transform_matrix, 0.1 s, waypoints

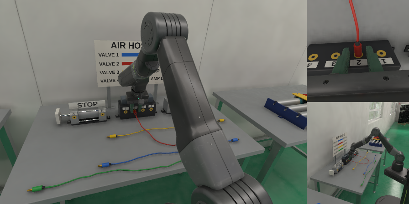R 634 343 920, 23 13 -96, -49 87 0, 32. Base. Camera -174 147 1423, 87 11 -47, 16 -98 7
matrix: -0.839 -0.494 0.229 0.634 -0.476 0.870 0.130 0.343 -0.263 0.000 -0.965 0.920; gripper: 0.032
base: 0.000 0.000 0.000

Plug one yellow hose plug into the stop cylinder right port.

matrix: -0.761 -0.615 0.206 0.621 -0.594 0.788 0.159 0.342 -0.260 -0.001 -0.965 0.952
